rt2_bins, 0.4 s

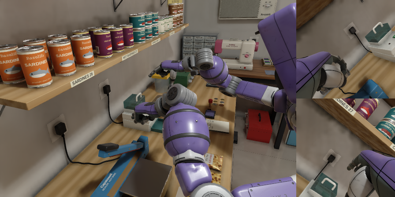R 668 -169 253, 51 -5 -86, 86 0 51, 65, tips 15 -7 124, 15 101 125, 6 44 75, -10 40 66. L 641 90 172, 28 -1 -96, -93 25 -27, 0, tips 33 -78 95, 28 -110 122, 5 -40 64, -10 -38 59. Camera 368 643 587, 37 -82 -44, -92 -39 -5

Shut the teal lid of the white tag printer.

1 128 128 128 128 128 128 85 128 128 128 128 128 128 128 128 128 128 128 128 128 128 128 128 128 128 255 128 128 128 128 128 128 128 128 128 128 128 128
